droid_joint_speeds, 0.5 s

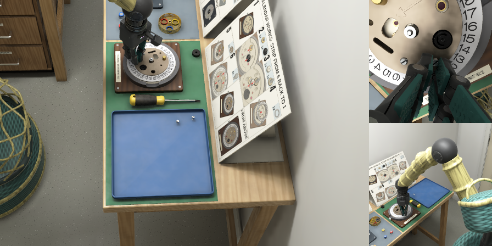R joints 152 -3 -6 114 14 -41 43, 659 -242 56, -4 6 -100, -85 -53 1, 8. Torso joints 556. Camera 477 -1299 1396, 18 50 -85, 97 -23 7

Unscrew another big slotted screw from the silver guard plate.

[0.01, 0.37, 0.27, 0.00, -0.86, -0.06, -1.27, 1.00, 0.001]
